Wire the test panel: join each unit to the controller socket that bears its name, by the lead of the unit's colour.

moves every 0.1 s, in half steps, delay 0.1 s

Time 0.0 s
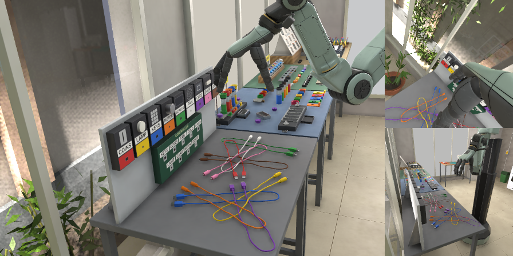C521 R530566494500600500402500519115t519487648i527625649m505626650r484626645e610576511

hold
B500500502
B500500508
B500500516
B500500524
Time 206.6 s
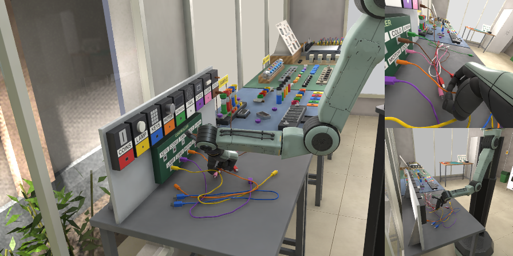C521 R506664553477594526576500565000t523546629i526563631m508554576r486552567e581607497

R461506488501504502500
R466512497503504503500
R470514501504504505500
R468514503505504503500
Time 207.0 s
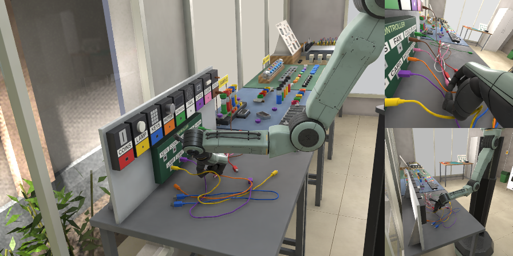C521 R498665551477593529579500562000t523546629i526563631m508554576r486552567e572604498

R471512503505504503500
R478510502
R488506502
R496502501
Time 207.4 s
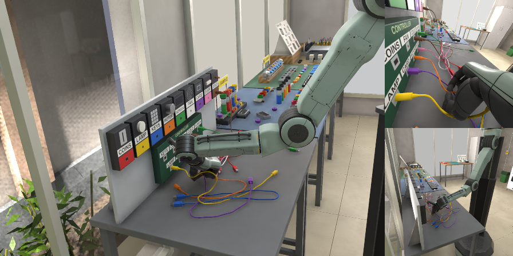C521 R492668552476591533580500560000t523546629i526563631m508554576r486552567e567601498

hold
hold
hold
Rt500505497i500496497m500499502r500499502
Rt499496499i498506499m500498508r500498506
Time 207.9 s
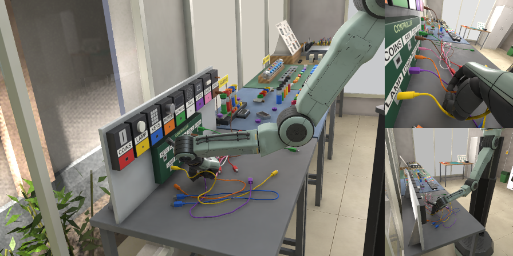C521 R492668552476592532580500560000t523546629i526563631m508554576r486552567e567601498

Rt499489499i497514499m500500509r500497511
Rt500488500i498515500m500500507r500498510
Rm500501504
Ri500503500m500500503
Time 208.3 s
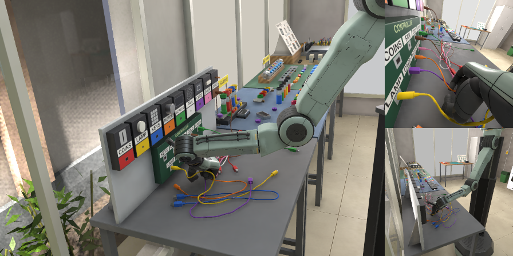C521 R492668552476592532580500560008t522537628i524576630m508553585r487548578e567601498

Rm500499504
hold
hold
hold
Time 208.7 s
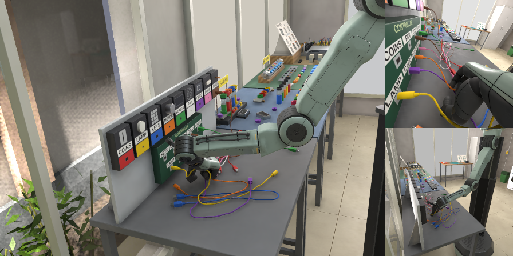C521 R492668552476592532580500560013t523534628i524579630m508552590r487548580e567601498

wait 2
R500496500
R500490500
R504476502501498502500
R508464504501496502500
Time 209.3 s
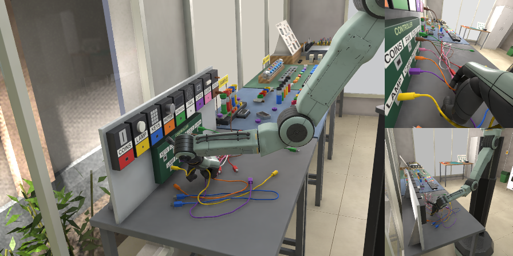C521 R492665552475591532579500561013t523534628i524579630m508552590r487548580e568601498

R517456504500490500500
R522452505500484500500
R523460502500484500500
R517474502500488500500
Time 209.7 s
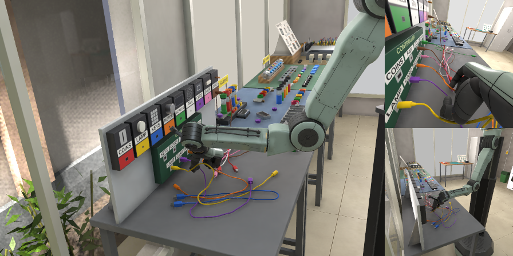C521 R495657553472591530574501567013t523534628i524579630m508552590r487548580e575605498

R507486502502494499500
R501496502
hold
R500500500500500500500
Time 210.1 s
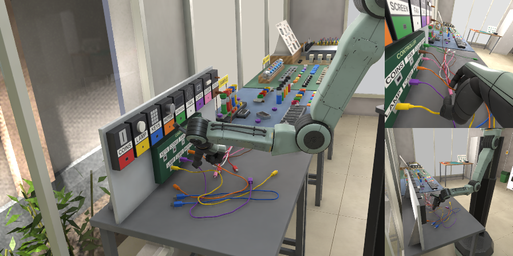C521 R497654553471591529571500570013t523534628i524579630m508552590r487548580e579607497

hold
hold
hold
hold
R497504497t499497500i499502500
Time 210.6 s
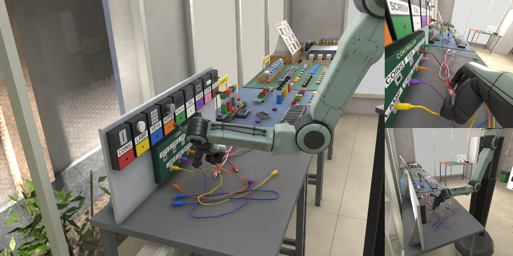C521 R497654553471591529571500570013t523534628i524579630m508552590r487548580e579607497

R495508494t500494500i499506500
R491514489499500498500t500491501i499509500
R487520485t499490503i498510503
R486522483497500497500t497490509i497510509
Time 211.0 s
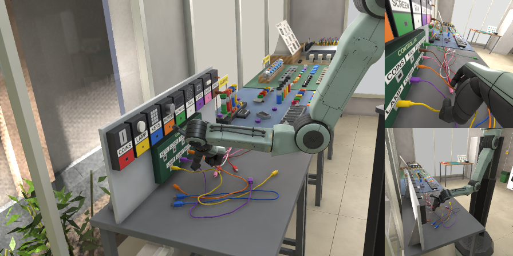C521 R496656552472592529571500570022t522528629i522585630m508552590r487548580e578606497

R486524483t496493509i498507509
R489524486496500498500t496496506
R491524489496500498500
R494524492497500497500t498499501
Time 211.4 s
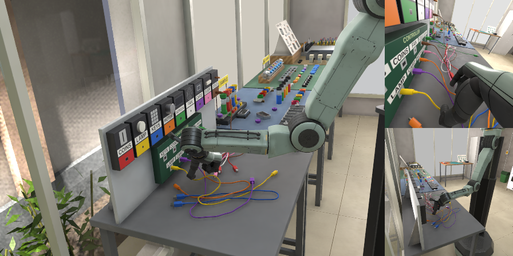C521 R493662548474593527571500570037t518517639i520596640m508552590r487548580e573604496

R498526494496500495500t502499500
R497524497495498497500
R499524498496498498500
R500524500497500497500t500498500
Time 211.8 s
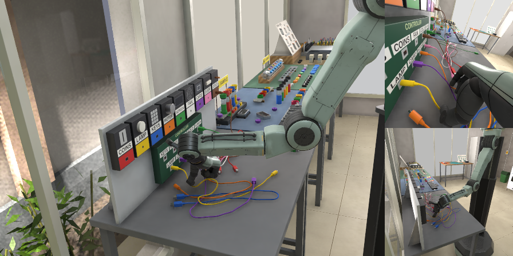C521 R492668547476594524571500571038t521517639i520596640m508552590r487548580e571603497

R499522498497500497500
R499516498497500497500t499498500
R499510498
Rt498498500
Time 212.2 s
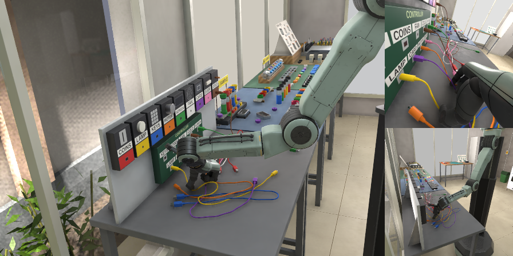C521 R492671547478595522571500570038t521517638i520595640m508552590r487548580e569602497

R502510499
Rt497498501
Rt497498501
hold
R502504499t496498501i499500500
R502498499
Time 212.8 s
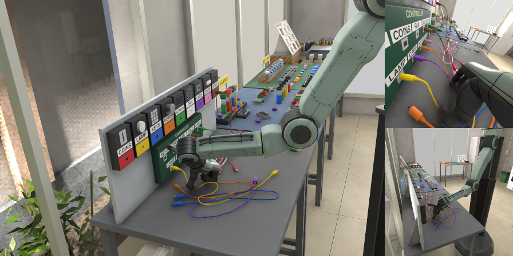C521 R492671546477595522571500570038t521517638i520596640m508552590r487548580e569602497

R502486499t496497501
R503472500500498500500t496497500
R507460502500494500500t497498500
R512452505503488500500t499500500
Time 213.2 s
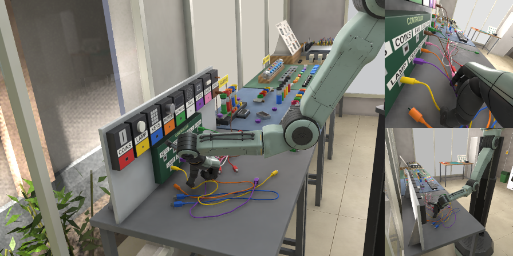C521 R492667546477595521570501571040t517515639i520596640m508552590r487548580e570603497

R518448509504482502500t502502500
R522446511503480503500
R518458509503484503500
R512472505503490503500t501500500
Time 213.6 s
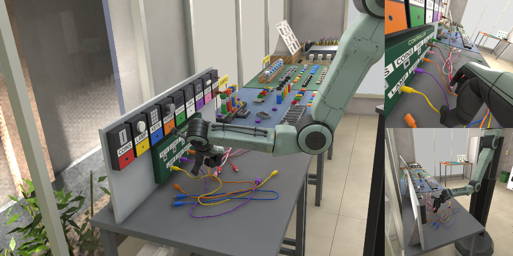C521 R496655548473594520560500580038t519516639i520596640m508552590r487548580e580607496

R504486502
R500496500502498499500
hold
R500500500500500500500
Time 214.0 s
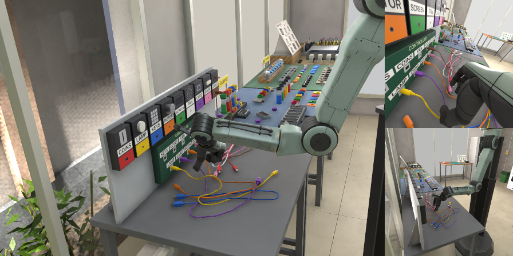C521 R497653549472594520557500582038t519516639i520596640m508552590r487548580e583608496

R501500502t501502497i501499497
R506494508501490502500t502505491i502495491
R510488515501476502500t502508490i502492491
R517480530501458504500t502509494i502491495
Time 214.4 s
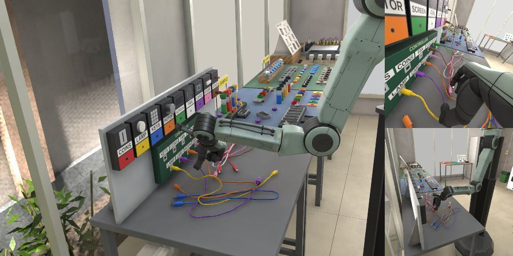C521 R497652550471594518552500585032t521521633i521591633m508552590r487548580e585609496

R524474542501442507500t501510498i501491499
R528472544502440509500t500500499i500500499m500500499
R526474541502444509500t499494501i500499500
R522478539502448509500t500496500i500497500
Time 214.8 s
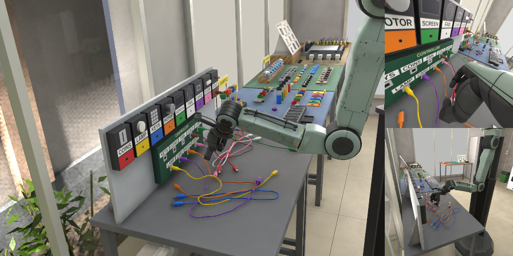C521 R503646559461592502509501600023t522526629i522585630m508552589r487548580e604613495

R521482538501452507500t501503500
R521484535501456507500t501505499m500500501
R521486535501456507500t500505500
R520494533499456506500t500504500
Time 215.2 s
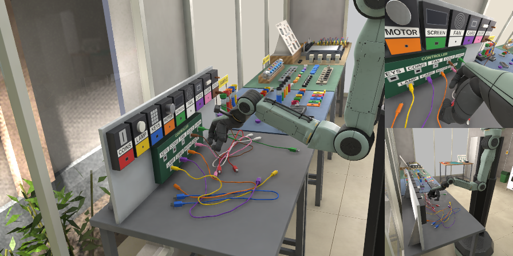C521 R507642566458590488473501596018t522529629i523580631m508552590r487548580e610614495

R517502533499456506500t500500499i500499500
R517508533499456506500t500502499i500496499m500500498r500500498
R515516531497454505500t500502500i500501500m500501500r500500501
R514526530495452504500t500502500i500499499m500500499r500500499
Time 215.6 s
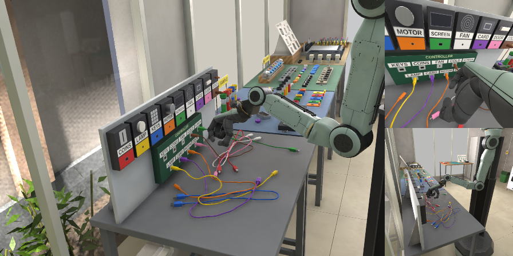C521 R511643572461589475445500584015t522531628i523578630m508552589r487548579e609613499

R514532527495452504500i500502500m500500501r500500501
R514536527497452505500
R513542525498452504500
R510536518498464501500
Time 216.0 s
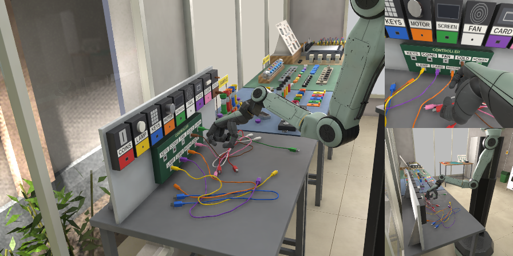C521 R514652578472586457416500554015t522533628i523580630m508552590r487548580e602610516

R505524509498482501500
R503514503500494500500
hold
hold
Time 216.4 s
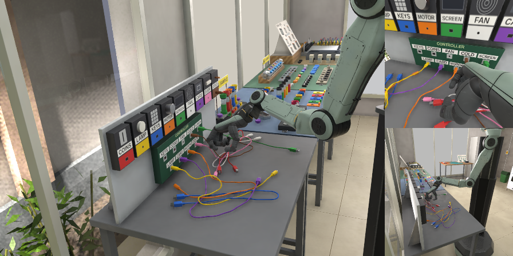C521 R515656579476586454412500547015t522533628i523580630m508552590r487548580e600608520

R500500500500500500500
hold
hold
R498502494
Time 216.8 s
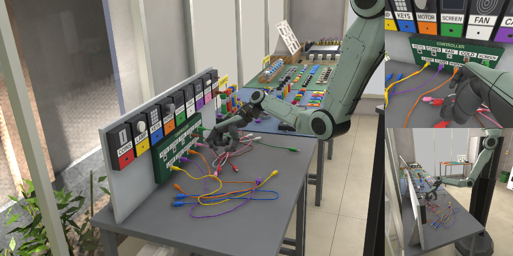C521 R515656579476586454411500547015t522533628i523580630m508552590r487548580e600608520

R494504487500498497500
R489510478498494494500
R483516470496492493500
R484524471496494493500
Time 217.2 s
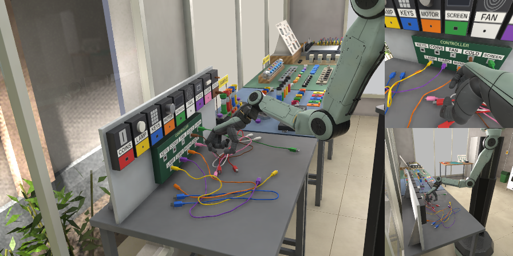C521 R514657575480586453410503544015t522533628i523580630m508552590r487548580e599608520

R488530479498496494500
R494534487
R499536496
R502536499500500500500
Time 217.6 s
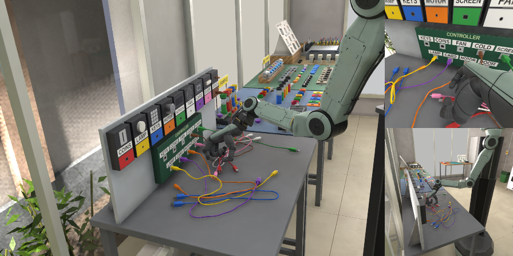C521 R512665571484586451409507541015t522533628i523580630m508552590r487548580e598608519

R500534500
R500532500500500500500
R500526500
R501518502
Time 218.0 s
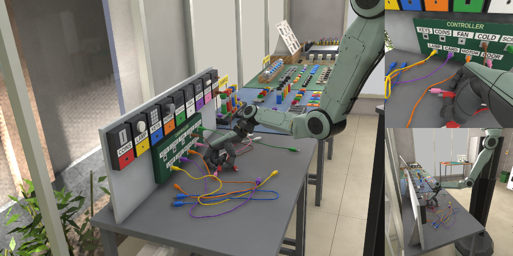C521 R512672571484585450409507541015t522533628i523580630m508552590r487548580e597608521

R501510502
R500506500
hold
hold
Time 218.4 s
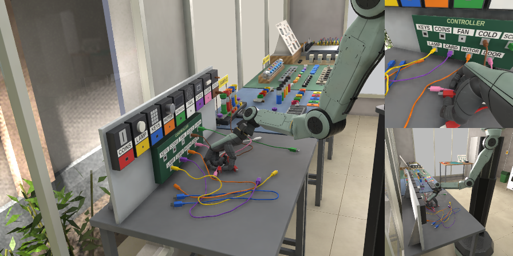C521 R512674571484586451409506541015t522533628i523580630m508552590r486548579e597607521

hold
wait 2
Rt500503500i500497500
Rt500504500i500496500
Ri500495500
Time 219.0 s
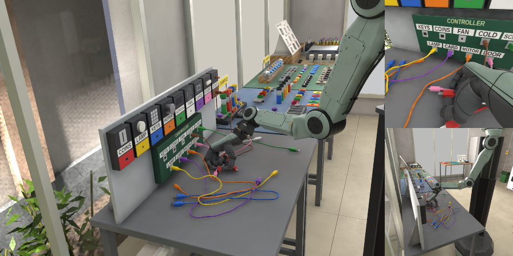C521 R511674571484586451409506541014t522533628i523580630m508552590r486548579e597607521

Rt500503500i501495500
Ri501495500
Ri501495500
Rt500497500i500495500
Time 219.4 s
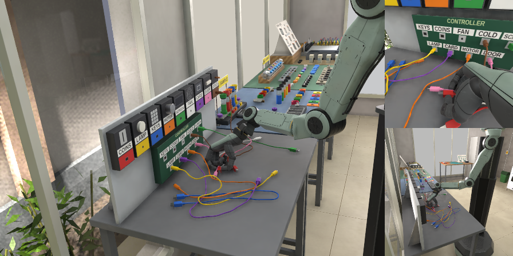C521 R511674571484586451409506541006t522537628i524573631m508552590r486548579e597607521

Ri500495500
Ri501495500
Ri501494499
Ri501494499
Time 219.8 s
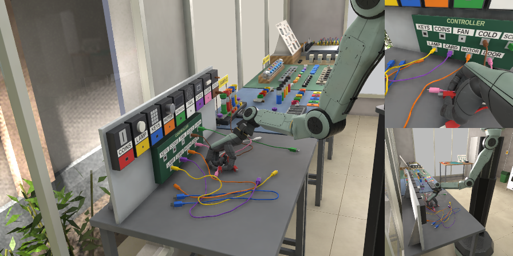C521 R511674572484586451409506541007t522534628i525569631m508552590r486548579e597607521

Rt500503499i500497498m500500499
Rt501509497i501492495m500500497r500501498
Rt502516494i503487492m500499496r500500496
Rt502518492i504483490m500500496
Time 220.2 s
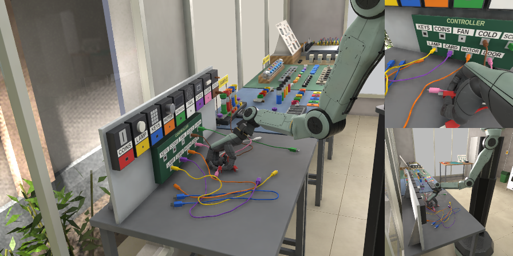C521 R511674572484586451409506541005t522536628i525567631m508552588r486548579e597607521

Rt502518492i503483490m500500496r500500497
Rt501518492i502483490m500500496r500500497
Ri504482490m500500496r500500497
Rt502519491m500500496r500501497
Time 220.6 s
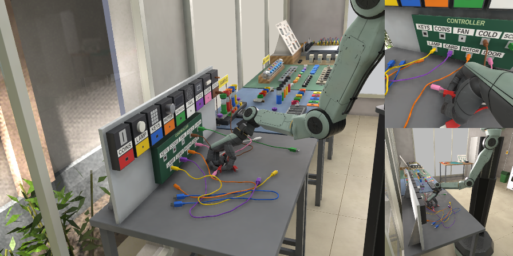C521 R512674571484586451409507541002t523538628i525566631m508552583r486549574e597607521

Ri504482489m500500496r500501497
Ri504481489m500500497r500501497
hold
Rm500501498r500501498
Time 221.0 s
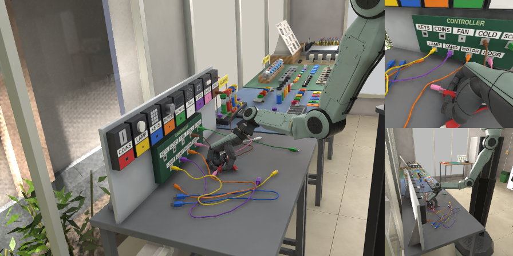C521 R512673572484586451409507541002t523538629i525566631m508552578r486550570e597607521

hold
R500496497
R502488496t502520490i504481488m500501499r500501499
R502474493t502519491i504482489
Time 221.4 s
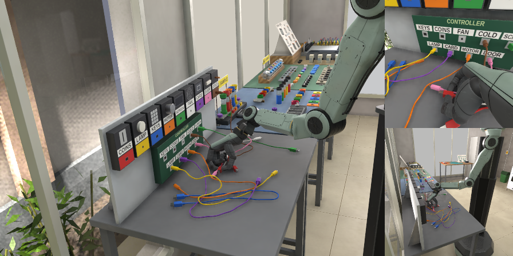C521 R512673571484586451409507541002t523538629i525565632m508553576r486551568e597607521

R503462487t501515493i503486491m500501499r500501499
R502466483t500511496i502490494r500501499
R502474483t501513495i503488493
Rt501512495
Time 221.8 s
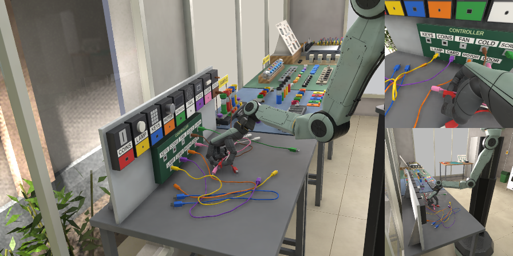C521 R512665568484586451409507541003t522538629i527566632m508555575r486552567e599609517

R500496497
Rt501515493i497487492
Rt503516492i497486491m500500501
Rt504518491i498484490r500499501
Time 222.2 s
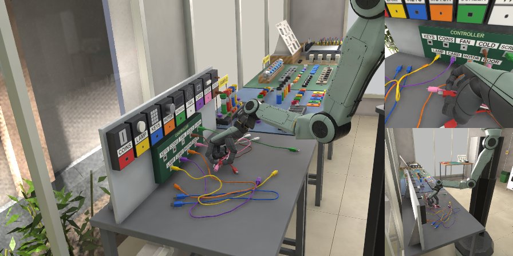C521 R512665568484586451409507541002t520538629i527565632m508555575r486552567e599609516

Rt504520490i502481488
Rt504521490
Ri505480487
R502502499500502500500
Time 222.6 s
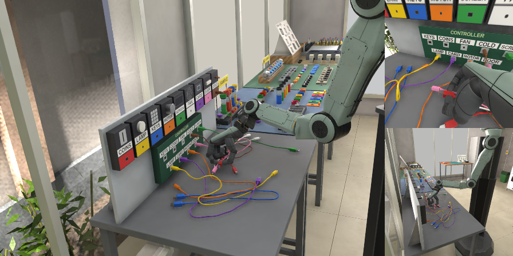C521 R512665568484586451409507541003t521538629i525565632m508555576r486551568e599609516

R504504499500506500500
R507508496501512502500
R515514496503520503500
R518520493501524504500
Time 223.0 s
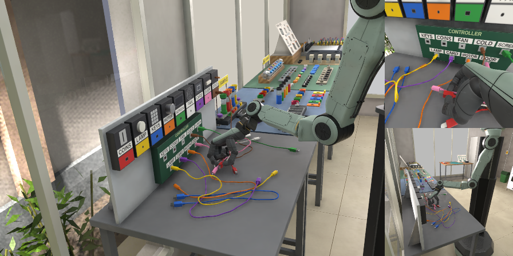C521 R513666567480586452412506547003t521538629i525565632m508555576r486551568e601610514

R518522493501524504500
R515524496501522502500
R510522497501514502500t504518492i504483489r500501499
R503518497501506502500t503514494i503486492m500500499
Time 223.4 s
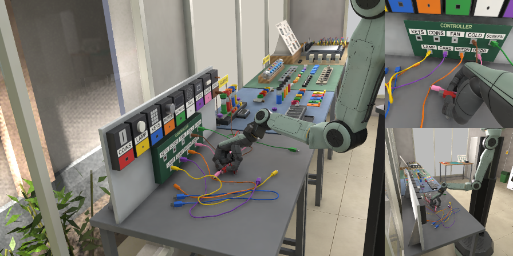C521 R516671566470585458422503562003t521538629i525565632m508555576r486552567e607613504

R502514499t502512495i502488493
R502514499t502514494i503486492
R502512499500500500500t501516493i503485491
Rt502518492i504483489m500500501
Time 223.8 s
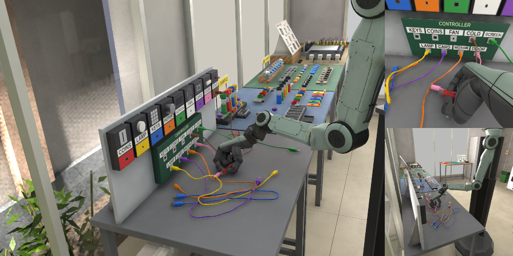C521 R516672567470586458423503563003t523538629i525565632m508554575r486552566e607613504

Rt502520491i504481488r500500501
Rt502521490i504480487
hold
Rt502519491i504483489m500499501r500499501
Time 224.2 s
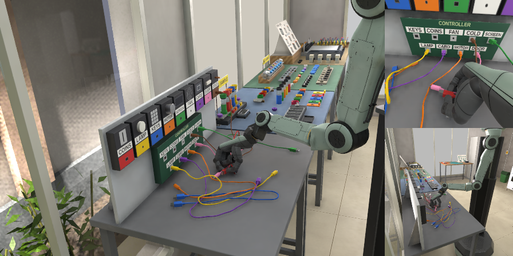C521 R516672567470586458423504563003t522538629i525565632m508554576r486552567e607613504

Rt501510495i502494494m500499506r500498505
Rt500500499i499508498m500500507r500497509
Rt500496501i499512499m500500507r500500508
Rt499495501i498512499m500500507r500499508
Rt498495500i499508499m500499506r500499507
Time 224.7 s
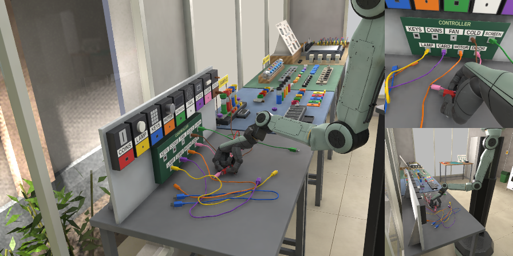C521 R517673567470586458423504563007t524538628i524574631m508554583r486549575e608613504

Rt497497500i500502500m500499504r500499506
Ri500499500r500500504
Rt496498501i500498501
hold
